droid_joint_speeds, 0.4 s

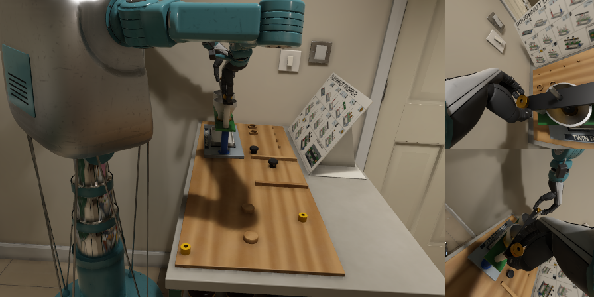R joints 107 67 -114 129 78 -42 14, 388 -196 226, 0 -1 -100, 62 78 -1, 36, tips 15 21 124, 22 72 125, 4 72 126. L joints 88 12 -90 81 54 -67 60, 562 -17 228, 0 0 -100, -96 27 0, 36, tips 15 -20 124, 21 -71 125, 3 -71 126. Torso joints 419. Base. Camera -442 -932 532, 68 61 -41, 69 -72 7

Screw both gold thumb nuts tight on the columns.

[-0.24, -0.23, 0.28, -0.64, 1.54, -0.45, -2.54, 0.63, 0.000, 0.003, 0.000, -0.002, -0.001, 0.000, 0.000, -0.001, -0.002, 0.02, -0.36, -0.03, -0.28, -0.18, -0.71, 1.07, 0.63, 0.000, 0.000, 0.000, 0.000, 0.000, 0.000, 0.000, 0.000, 0.000, -0.001, 0.000, 0.000, 0.000]
